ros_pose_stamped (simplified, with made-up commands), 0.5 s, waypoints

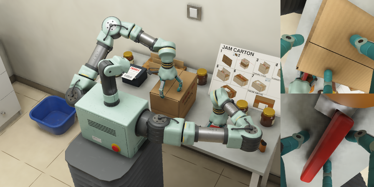R 380 -365 21, 1 -5 -100, -99 -12 0, 70, tips 0 -43 147, 37 21 147, -38 22 146. L 367 -86 209, -2 0 -100, 51 86 -1, 89, tips 0 52 147, 46 -26 146, -47 -25 147. Base. Camera -830 -751 1380, 62 43 -65, 52 -85 -7
right_pose: {position: {x: 0.3795, y: -0.3650, z: 0.0205}, orientation: {x: 0.747, y: -0.664, z: 0.019, w: 0.017}}
right_gripper: {position: 0.0701}
right_thumb: {thumb_x: 0.0000, thumb_y: -0.0429, thumb_z: 0.1468}
right_index: {index_x: 0.0373, index_y: 0.0213, index_z: 0.1466}
right_middle: {middle_x: -0.0375, middle_y: 0.0217, middle_z: 0.1464}
left_pose: {position: {x: 0.3672, y: -0.0857, z: 0.2087}, orientation: {x: -0.267, y: -0.964, z: 0.005, w: 0.008}}
left_gripper: {position: 0.0888}
left_thumb: {thumb_x: 0.0000, thumb_y: 0.0516, thumb_z: 0.1469}
left_index: {index_x: 0.0457, index_y: -0.0261, index_z: 0.1465}
left_middle: {middle_x: -0.0468, middle_y: -0.0249, middle_z: 0.1466}
base: {forward: 0.0000, left: 0.0000, turn_left: 0.000}

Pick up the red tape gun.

right_pose: {position: {x: 0.3791, y: -0.3651, z: 0.0144}, orientation: {x: 0.744, y: -0.667, z: 0.020, w: 0.017}}
right_gripper: {position: 0.0682}
right_thumb: {thumb_x: 0.0000, thumb_y: -0.0389, thumb_z: 0.1478}
right_index: {index_x: 0.0363, index_y: 0.0213, index_z: 0.1476}
right_middle: {middle_x: -0.0369, middle_y: 0.0214, middle_z: 0.1479}
left_pose: {position: {x: 0.3671, y: -0.0846, z: 0.2029}, orientation: {x: -0.264, y: -0.965, z: 0.003, w: 0.016}}
left_gripper: {position: 0.0867}
left_thumb: {thumb_x: 0.0000, thumb_y: 0.0497, thumb_z: 0.1474}
left_index: {index_x: 0.0459, index_y: -0.0261, index_z: 0.1461}
left_middle: {middle_x: -0.0448, middle_y: -0.0251, middle_z: 0.1474}
base: {forward: 0.0000, left: 0.0002, turn_left: 0.000}
